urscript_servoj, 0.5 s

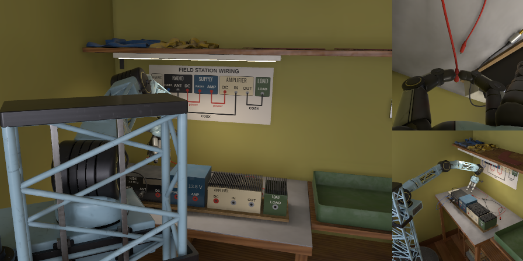R joints 24 70 -20 43 32 83 138, 843 -387 103, -5 31 -95, -100 -2 4, 5, tips 0 -16 158, 30 127 155, 0 12 161, -30 127 155. Torso joints 540. Base. Camera -719 98 636, 88 -40 -24, -41 -91 1
servoj([0.4183, 1.2261, -0.3424, 0.7442, 0.5638, 1.4504, 2.4141])
rq_move(247)
set_thumb([0.000, -0.016, 0.158])
set_index([0.030, 0.127, 0.155])
set_middle([0.000, 0.012, 0.161])
set_ring([-0.030, 0.127, 0.155])
set_torso([0.540])
set_base([0.000, 0.000, 0.0000])

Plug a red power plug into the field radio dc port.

servoj([0.3542, 1.0644, -0.3111, 0.9702, 0.3321, 1.4398, 1.7665])
rq_move(255)
set_thumb([0.000, 0.001, 0.146])
set_index([0.030, 0.127, 0.154])
set_middle([0.000, -0.016, 0.140])
set_base([0.000, 0.000, -0.0002])
